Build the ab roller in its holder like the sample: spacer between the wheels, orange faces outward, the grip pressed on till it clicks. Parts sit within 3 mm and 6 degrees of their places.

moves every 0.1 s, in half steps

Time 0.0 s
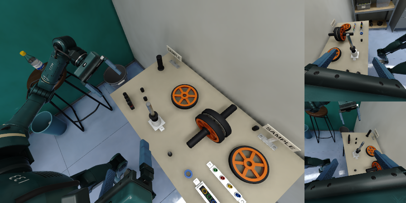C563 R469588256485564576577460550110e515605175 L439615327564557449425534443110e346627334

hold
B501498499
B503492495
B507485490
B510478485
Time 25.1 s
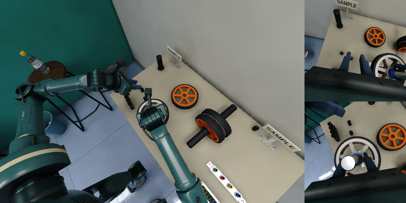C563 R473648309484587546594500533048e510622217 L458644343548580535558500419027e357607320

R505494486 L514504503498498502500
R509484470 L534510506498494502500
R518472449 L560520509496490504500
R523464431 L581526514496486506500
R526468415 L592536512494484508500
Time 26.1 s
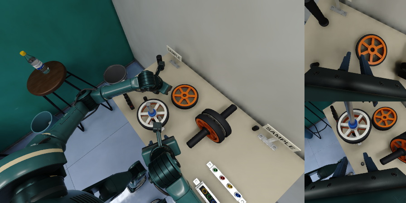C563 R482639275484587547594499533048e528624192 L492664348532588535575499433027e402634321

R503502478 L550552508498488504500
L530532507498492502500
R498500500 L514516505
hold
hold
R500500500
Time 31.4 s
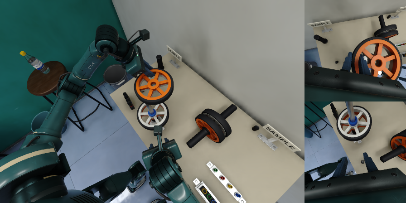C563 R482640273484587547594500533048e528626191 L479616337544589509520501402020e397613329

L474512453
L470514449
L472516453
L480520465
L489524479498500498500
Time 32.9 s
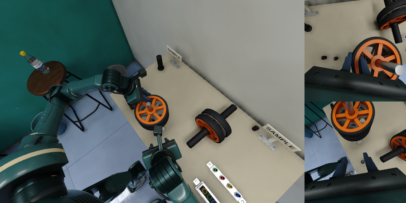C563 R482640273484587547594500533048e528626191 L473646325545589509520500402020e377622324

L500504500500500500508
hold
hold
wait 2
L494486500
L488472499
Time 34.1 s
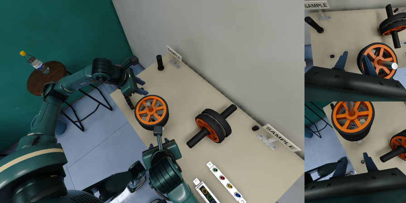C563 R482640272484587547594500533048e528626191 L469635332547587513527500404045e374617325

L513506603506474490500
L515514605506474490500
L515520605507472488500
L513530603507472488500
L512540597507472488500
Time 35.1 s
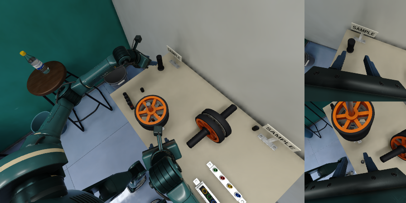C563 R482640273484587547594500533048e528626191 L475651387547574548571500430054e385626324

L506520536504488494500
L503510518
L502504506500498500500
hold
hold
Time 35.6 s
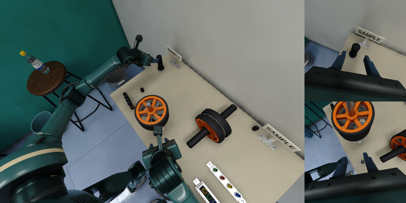C563 R482640273484587547594500533048e528626191 L476654392546572551575500434054e388628324

L504510504
L510522510
L519538521
L527550527502500500500
L529554529
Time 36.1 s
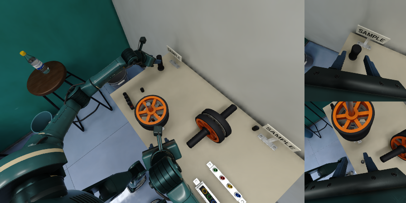C563 R482640273484587547594500533048e528626191 L478660395546573551575500434054e394630323

L525550527
L519540523
L515532517
L512522511
L508514508
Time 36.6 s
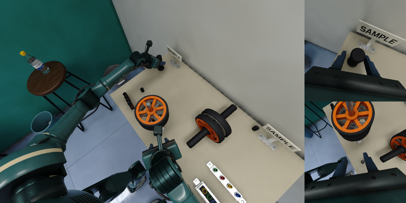C563 R482640273484587547594500533048e528626191 L484672401546572552575500434054e404632322

hold
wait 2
L500500500500500500460
L500500500500500500460
L500500500500500500460
hold
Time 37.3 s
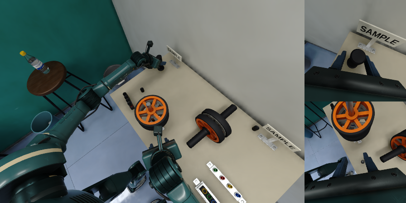C563 R482640273484587547594500533048e528626191 L485673402546572552575500434054e405632322

L500500500500500500460
L500500500500500500460
L500500500500500500467
hold
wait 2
L500486500
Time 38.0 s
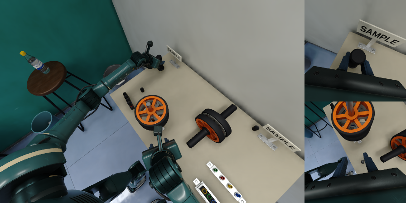C563 R482640273484587547594500533048e528626191 L485673402546572552575500434031e405632322

L500468498
L499442488500504500500
L497424474500510500500
L496418454500518500500
L495424434498524500500
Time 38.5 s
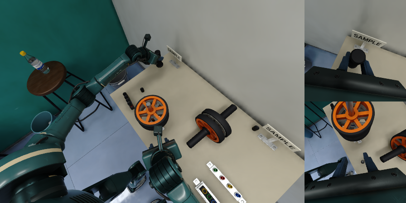C563 R482640273484587547594500533048e528626191 L484659398548572550571501430031e398628324

L494430422498528500500
L492430416500532500500
L492430416500532500500
L492430418498532500500
L492432416498532500500
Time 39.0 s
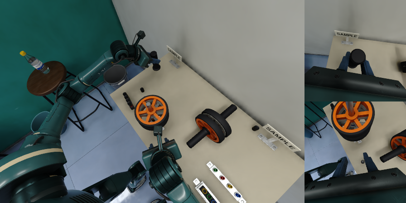C563 R482640273484587547594500533048e528626191 L482638374561572533548501412031e385623326

L492430416498530500500e478486501
L492428416498530500500e484486501
L492428416498532500500
L492428416500532500500
L490428415500532500500
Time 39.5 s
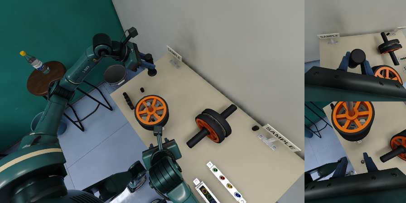C563 R482640273484587547594500533048e528626191 L480621354567573517524500403031e381618326

L490432419498530500500
L491438426498528500500
L495452444498522498500
L498470464500514498500
L499486482500506500500
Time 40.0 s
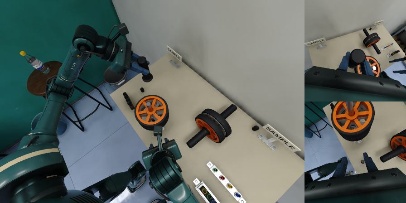C563 R482640273484587547594500533048e528626191 L478605334569572500499500400031e383614328

hold
hold
hold
L500502490
L499504474
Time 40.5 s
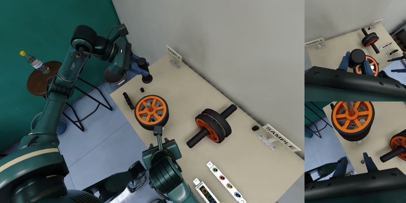C563 R482640273484587547594500533048e528626191 L478605332569572499499500400031e383614328

L498506454
L499508436
L499510428
L497512428500502500500
L497516434
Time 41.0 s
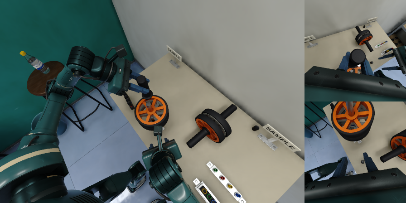C563 R482640273484587547594500533048e528626191 L477607314569572499498500400031e382615327

L498518448
L501522470
L501530488
L500544498
L500554500
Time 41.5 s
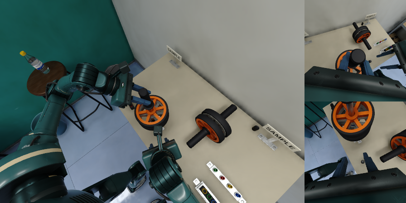C563 R482640273484587547594500533048e528626191 L478616309569572499498500400031e380617326

L500558500
L498554500
L498542500
L500530500
L500522500
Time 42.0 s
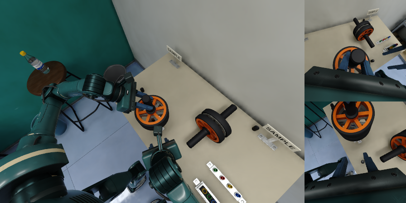C563 R482640273484587547594500533048e528626191 L477627309570572499498501400031e373619324

L500526500
L500530500
L502532500498500504500
hold
hold
L500526502
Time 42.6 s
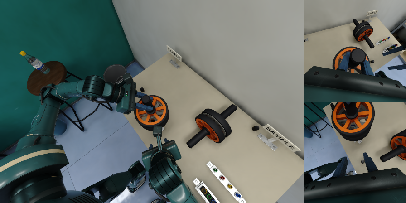C563 R482640272484587547594500533048e528626190 L477627308571570499498501400031e371619324

L500520502
L500510502
L500500500
L500494500
L500488500
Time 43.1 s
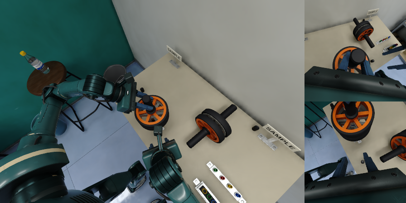C563 R482640273484587547594500533048e528626191 L478627309570572499498500400031e373620324

hold
L498490498
hold
hold
L498498500
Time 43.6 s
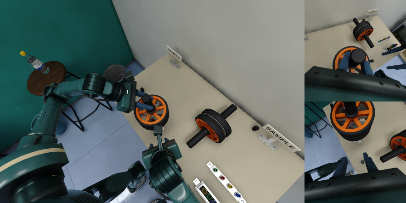C563 R482640273484587547594500533048e528626191 L478626309569572499498500400031e374620324

L498502500
L498506500
L498506500500500500519
hold
hold
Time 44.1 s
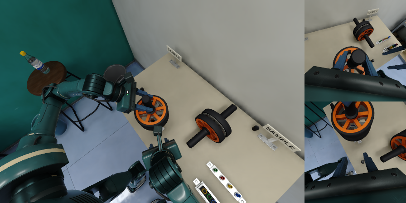C563 R482640273484587547594500533048e528626191 L477627309570572499498500400050e373619324

hold
L498500500
L492494500
L482482499
L466466500
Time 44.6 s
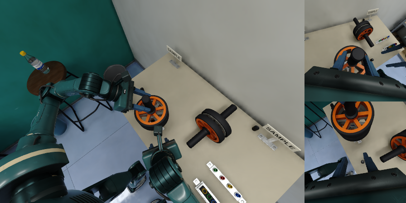C563 R482640273484587547594500533048e528626191 L475624309569572499498500400050e371618324

L452452500
L440446501
L432446503
L434454501e396368443
L440462497e407370426
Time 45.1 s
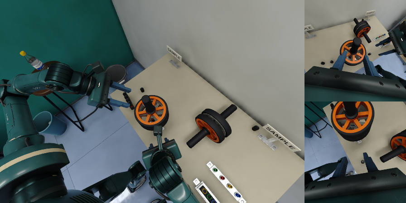C563 R482640273484587547594500533048e528626191 L458610309569572499498500400050e350595316

L448468502
L458476502
L472484503
L488494501
hold
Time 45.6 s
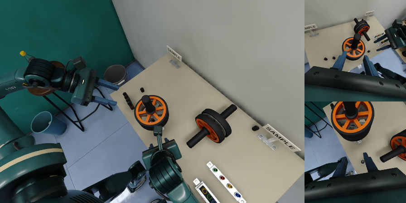C563 R482640273484587547594500533048e528626191 L450606309570572499498500400050e339582304

L500502500
hold
hold
hold
hold
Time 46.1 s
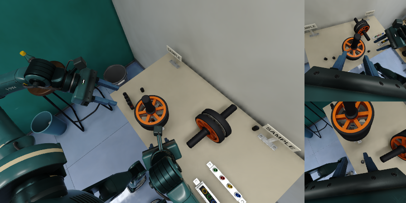C563 R482640273484587547594500533048e528626191 L450606309570572499498500400050e339582304

hold
hold
hold
hold
hold
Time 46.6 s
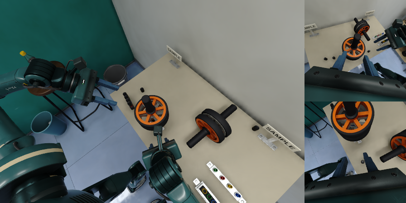C563 R482640273484587547594500533048e528626191 L450606309570572499498500400050e339582304

done
